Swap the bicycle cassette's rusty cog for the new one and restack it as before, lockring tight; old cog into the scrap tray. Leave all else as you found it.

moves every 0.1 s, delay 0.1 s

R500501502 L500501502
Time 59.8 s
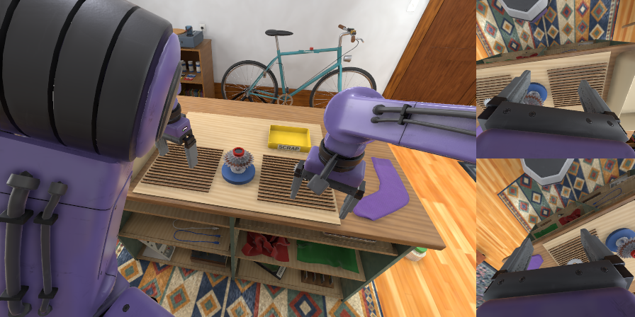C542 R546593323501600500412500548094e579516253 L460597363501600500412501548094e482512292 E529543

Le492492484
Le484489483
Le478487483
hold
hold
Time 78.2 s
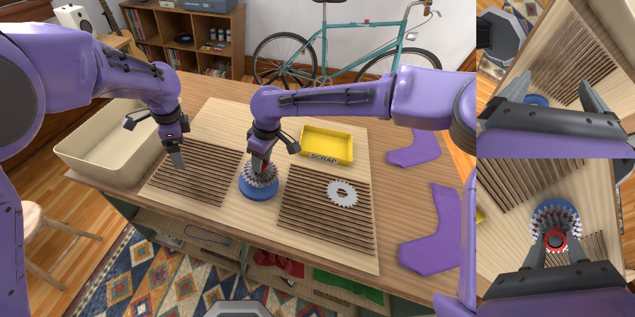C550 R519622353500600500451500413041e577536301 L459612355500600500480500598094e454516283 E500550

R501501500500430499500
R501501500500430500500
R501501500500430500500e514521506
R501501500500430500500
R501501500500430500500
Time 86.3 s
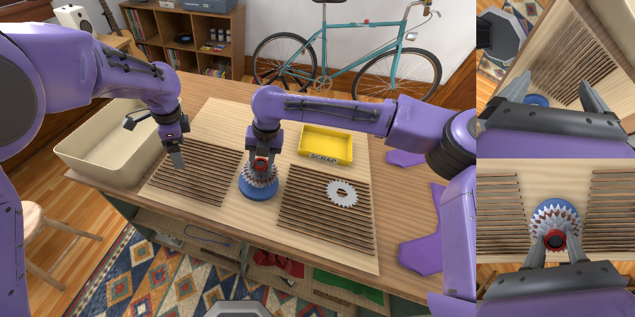C550 R519622353500600500600500493041e588555307 L459612355500600500480500598094e454516283 E500550

R501501501500454500500
R501501501500472500500
R501501501500486500500
hold
hold
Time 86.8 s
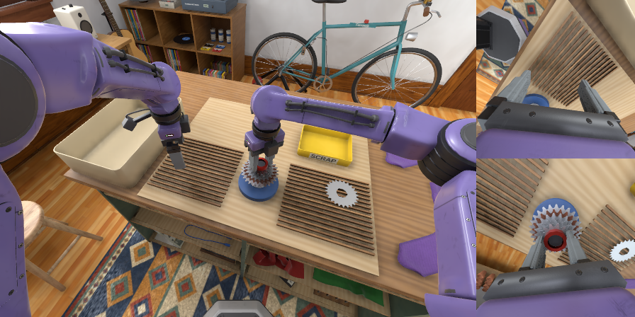C550 R519622353500600500590500544041e589560308 L459612355500600500480500598094e454516283 E500550

hold
R501501501500512500514
R501501501500525500500e498492499
R500501500500543500500
R499501499500556500500
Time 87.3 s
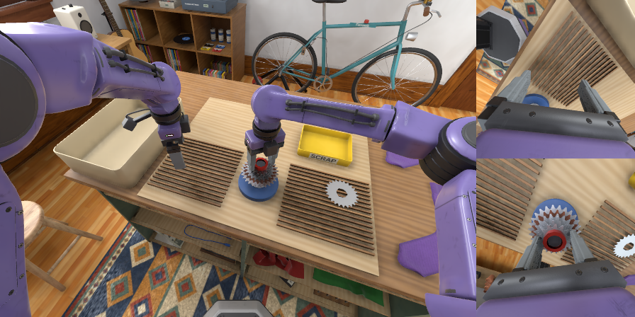C550 R519622353500600500595500530055e589559308 L459612355500600500480500598094e454516283 E500550

R499501499500565500500e494478496 L500501500
R500501500500569500500
R500501500500570500500e493478495
R501501500500570500500
R501501500500570500500
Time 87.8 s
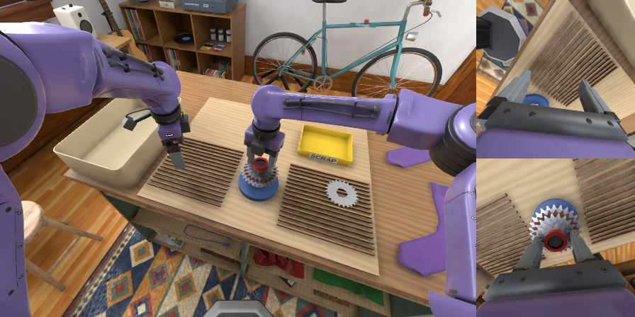C550 R519622353500600500581500441055e586551306 L459612355500600500480500598094e454516283 E500550

R500501500500570500500e489476493
R500501500500570500500
R500501500500570500500
R501501500500570500500e486476492
R501501500500570500500
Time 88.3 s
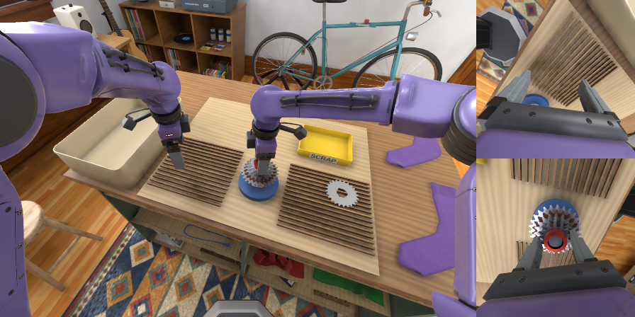C550 R519622353500600500494500400055e581542304 L459612355500600500480500598094e454516283 E500550

R500501500500570500500
R500501500500570500500e481477489
R500500501500570500500
R500500500500570500500
R501501500500570500500e477479488
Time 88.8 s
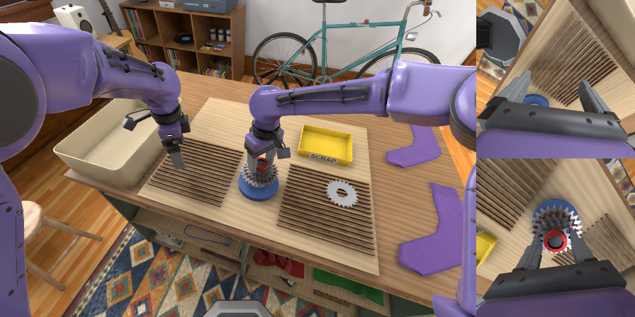C550 R519622353500600500412500452055e574533300 L459612355500600500480500598094e454516283 E500550

R501501500500570500500
R501501500500570500500
R500501501500570500500e474484486
R500501501501570500500
R500501500501570500500
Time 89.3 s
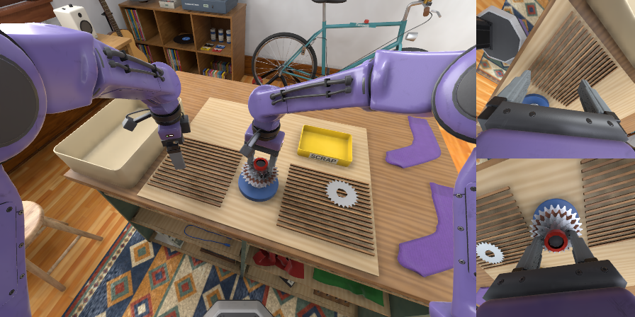C550 R519622353500600500413500549055e563526296 L459612355500600500480500598094e454516283 E500550

R501501500500570500500
R501501500500568500500e474492487
R500501501500559500500
R500501500500546500500
R500501500500528500500
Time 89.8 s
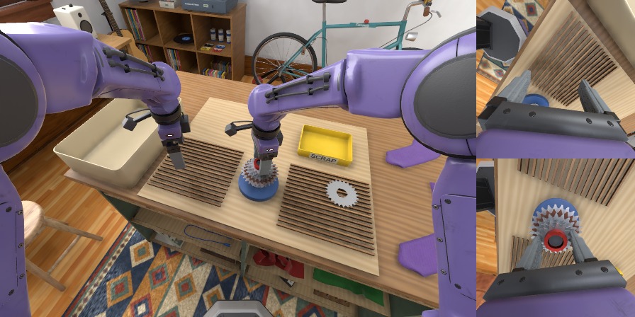C550 R519622353500600500489500599055e551522291 L459612355500600500480500598094e454516283 E500550

R501501500
R501502500500504500500
hold
hold
R500501500500500500469
hold
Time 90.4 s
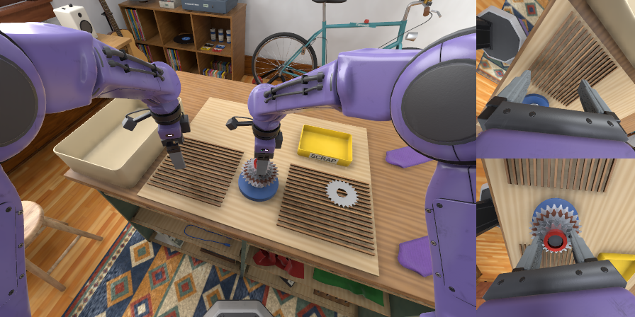C550 R519622353500600500507500600055e548522290 L459612355500600500480500598094e454516283 E500550

hold
hold
R500501500500494500500
R500501500500483500500
R500501500500467500500
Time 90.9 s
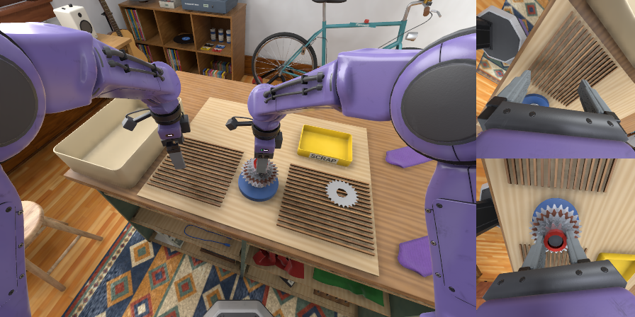C550 R519622353500600500506500600041e548522290 L459612355500600500480500598094e454516283 E500550

R500501500500451500500
R500501500500439500500e529503509
R500501500500432500500
R500501500500430501500
R500501499500430501500
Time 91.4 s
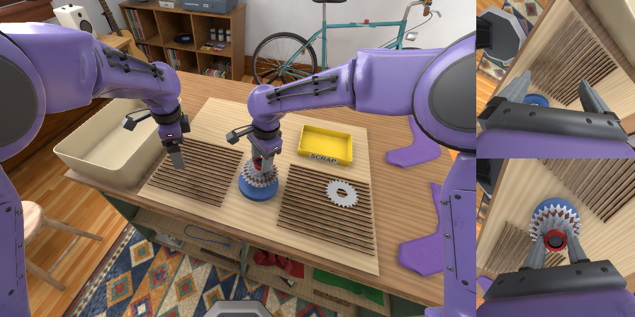C550 R519622353501600500442500582041e556523293 L459612355500600500480500598094e454516283 E500550

R500501499499430500500e532512511
R500501499499430500500
R501501499499430500500
R501501499499430500500e528518511
R501501499499430500500
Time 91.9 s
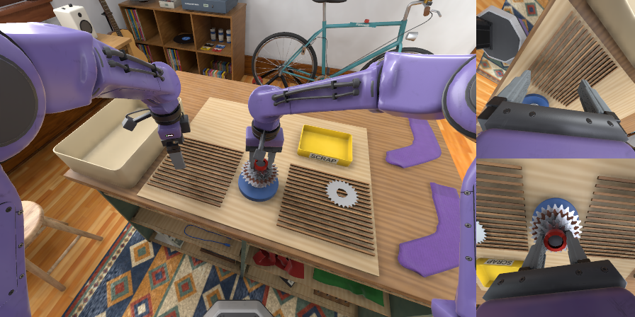C550 R518622353500600501400500495041e568528297 L459612355500600500480500598094e454516283 E500550

R501501499499430500500
R501501499500430500500e523521509
R501501499500430500500
R501501499500430500500
R501501500500430499500e517521507
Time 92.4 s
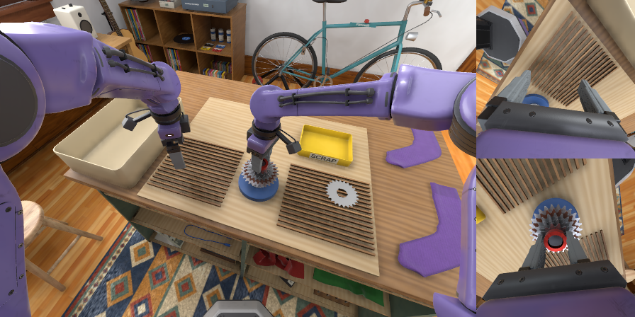C550 R519622353500600500451500413041e578537302 L459612355500600500480500598094e454516283 E500550

R501501500500430499500
R501501500500430500500e515523507
R501501500500430500500
R501501500500430500500e512522505
R501501500500430500500
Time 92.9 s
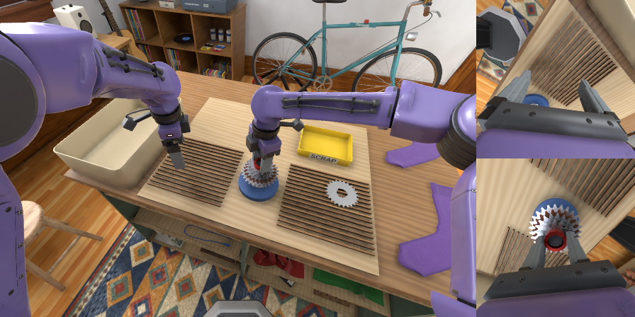C550 R519622353500600500548500412041e584547305 L459612355500600500480500598094e454516283 E500550

R501501500500430500500
R501501500501430500500e509520503
R501501500501430500500
R501501501500436500500
R501501501500447500500e504515502
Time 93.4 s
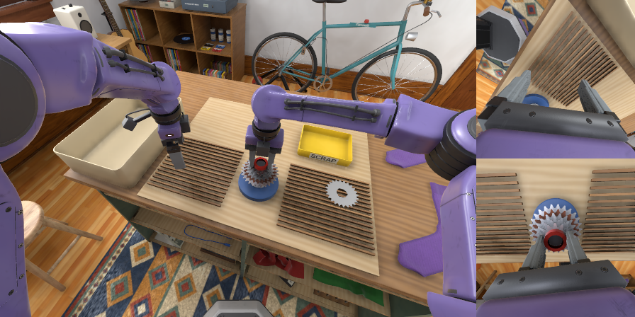C550 R519622353500600500600500493041e588556307 L459612355500600500480500598094e454516283 E500550

R501501501501463500500
R501501501501479500500
hold
hold
hold
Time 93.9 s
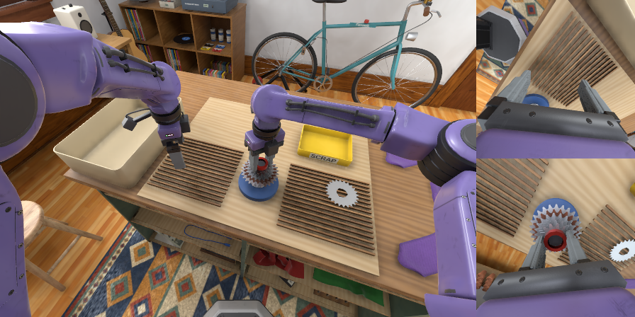C550 R519622353500600500590500544041e589561308 L459612355500600500480500598094e454516283 E500550

hold
R501501501500512500514
R501501501500525500500
R501501501500543500500e497485498
R500501499500556500500
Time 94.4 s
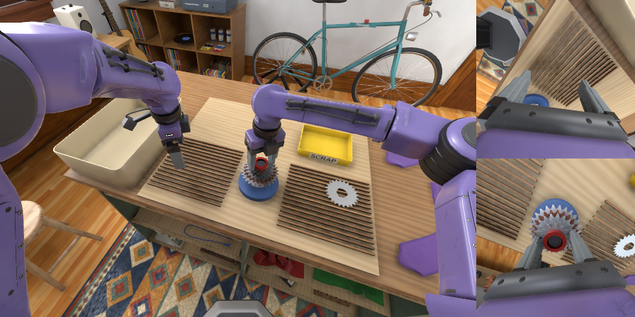C550 R519622353500600500595500530055e589560308 L459612355500600500480500598094e454516283 E500550

R499501499500565500500e495479496
R499501499501569500500
R500501500500570500500
R500501500500570500500e491476495
R501501501500570500500
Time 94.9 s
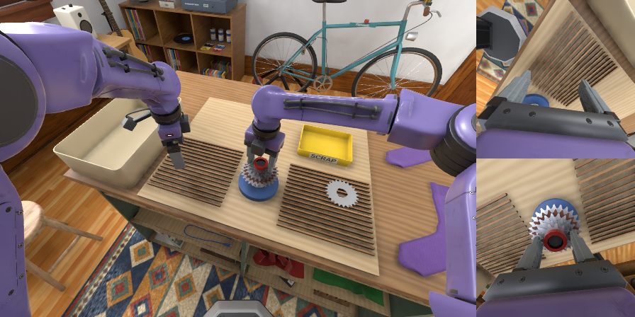C550 R519622353500600500581500441055e587551306 L459612355500600500480500598094e454516283 E500550

R500501500500570500500
R500501500500570500500e488476493
R500501500500571500500
R501501500500570500500
R501500500500570500500e484476491
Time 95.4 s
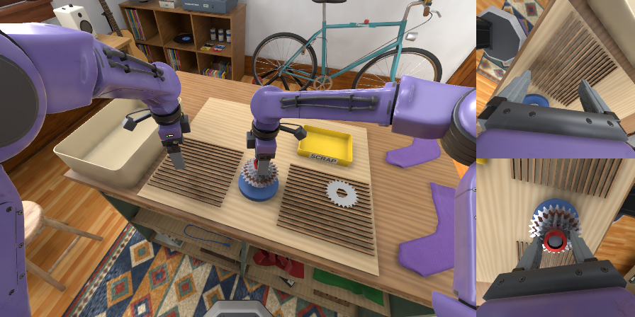C550 R519622353500600500493500400055e582542304 L459612355500600500480500598094e454516283 E500550

R501500500500570500500
R500501500500570501500
R500501501500570500500e479478489
R500501501500570500500
R500501500500570500500
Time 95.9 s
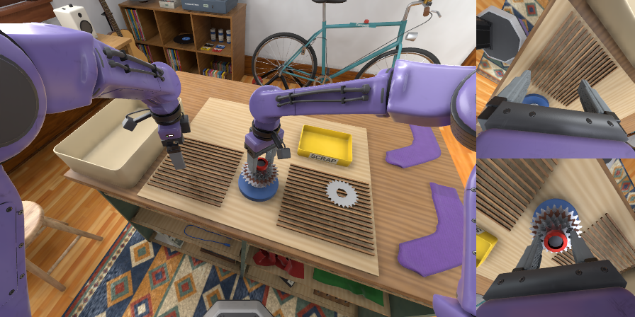C550 R519622353500600500412500452055e574533300 L459612355500600500480500598094e454516283 E500550

R501501500500570500500e476481487
R501501500500570501500
R501501500500570501500
R501501500500570500500
R500501500500570500500e472487486
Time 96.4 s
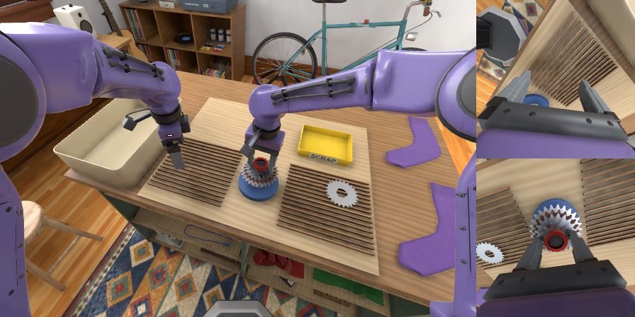C550 R519622353500600500413500549055e563526296 L459612355500600500480500598094e454516283 E500550

R500501500500570500500
R500501500500568500500
R501501501500559500500
R501501501500546500500
R500501501500528500500
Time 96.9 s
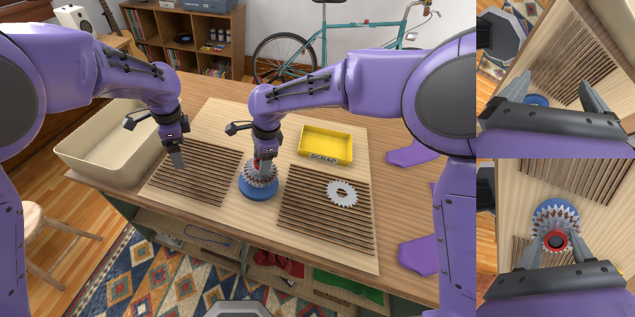C550 R519622353500600500489500599055e551522291 L459612355500600500480500598094e454516283 E500550

R500501500
hold
hold
R501501500500500500500
R501501500500500500469
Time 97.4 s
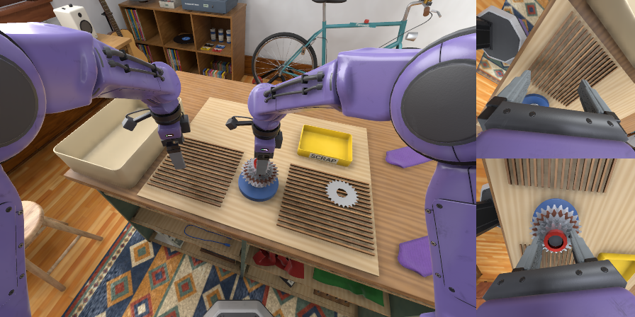C550 R519622353500600500507500600055e547522289 L459612355500600500480500598094e454516283 E500550

hold
hold
hold
R501501500500494500500
R501501500500483500500e511499502
R501501500500467500500
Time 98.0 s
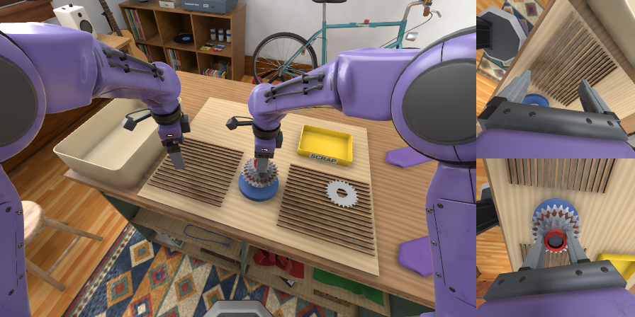C550 R519622353500600500504500600041e548522289 L459612355500600500480500598094e454516283 E500550

R501501500500450500500
R501501500500438500500
R501501500500432500500e532506511
R501501500500430500500
R501501500500429500500
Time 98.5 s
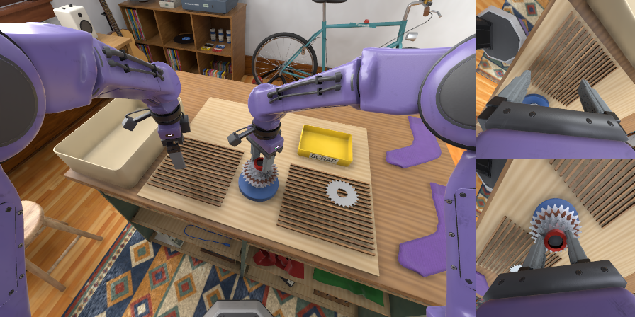C550 R519622353500600500434500575041e557523293 L459612355500600500480500598094e454516283 E500550

R501500500500429500500e531513511
R501500500500429500500
R501500500500429500500
R501500500500429500500e527517510
R501500500500429500500
